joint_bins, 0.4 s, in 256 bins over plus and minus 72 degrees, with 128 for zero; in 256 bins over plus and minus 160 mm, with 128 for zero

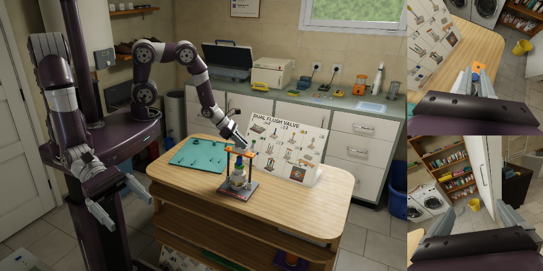R joints 31 -9 52 123 -24 -59 -168, 448 -332 1277, 94 -16 -31, -20 -98 -10, 94. L joints 41 5 76 85 144 34 11, 426 411 1092, 70 18 -69, 24 -97 0, 18. Torso joints 929. Base. Camera 874 -706 1746, -45 77 -45, 86 50 -1

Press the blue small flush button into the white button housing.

128 128 128 128 128 128 128 255 128 127 127 129 127 128 129 90 128 128 128 128
